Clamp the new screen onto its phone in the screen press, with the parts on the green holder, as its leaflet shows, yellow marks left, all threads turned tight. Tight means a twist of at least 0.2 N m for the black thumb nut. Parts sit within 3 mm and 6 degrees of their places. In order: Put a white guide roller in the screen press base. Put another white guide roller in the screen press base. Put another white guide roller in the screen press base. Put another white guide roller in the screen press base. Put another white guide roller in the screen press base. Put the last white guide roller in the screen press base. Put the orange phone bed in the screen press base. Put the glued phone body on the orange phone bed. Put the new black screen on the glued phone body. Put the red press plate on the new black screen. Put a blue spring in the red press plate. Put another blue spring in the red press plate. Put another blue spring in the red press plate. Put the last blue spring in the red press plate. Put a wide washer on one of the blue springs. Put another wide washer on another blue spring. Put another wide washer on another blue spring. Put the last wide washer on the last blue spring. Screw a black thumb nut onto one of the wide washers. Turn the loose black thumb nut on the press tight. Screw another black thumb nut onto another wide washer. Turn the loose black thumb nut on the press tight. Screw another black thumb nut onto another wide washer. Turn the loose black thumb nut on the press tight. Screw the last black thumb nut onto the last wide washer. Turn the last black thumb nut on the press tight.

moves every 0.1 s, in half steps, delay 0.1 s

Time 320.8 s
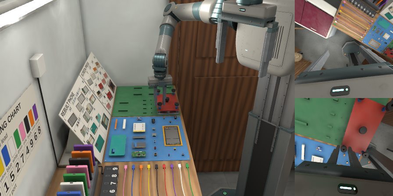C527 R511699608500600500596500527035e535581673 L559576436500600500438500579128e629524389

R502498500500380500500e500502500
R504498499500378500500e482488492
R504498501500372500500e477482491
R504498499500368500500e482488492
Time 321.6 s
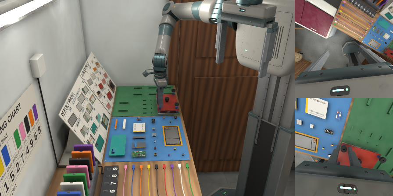C527 R511699608500600500470500596035e533579672 L559576436500600500438500579128e629524389

R502498502500564502500
R502498500500608500500
R502498500500628500500
R502498500500632500500
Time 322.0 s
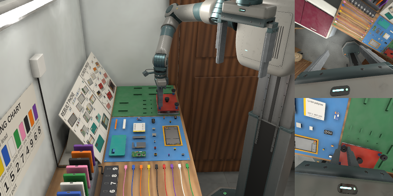C527 R512699608500600500499500600025e539585674 L559576436500600500438500579128e629524389

R502498502500634502500
R502498502500634502500
R502500502500634502500
R502500502498634502500
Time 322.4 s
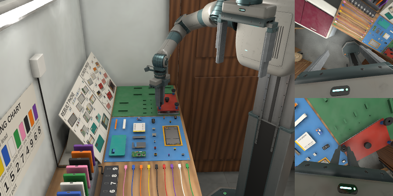C527 R511699608500600501573499568025e554601675 L559576436500600500438500579128e629524389

R502500502498634502500
R502500502500634500500
R502500502500634500500
R502500502500634500500
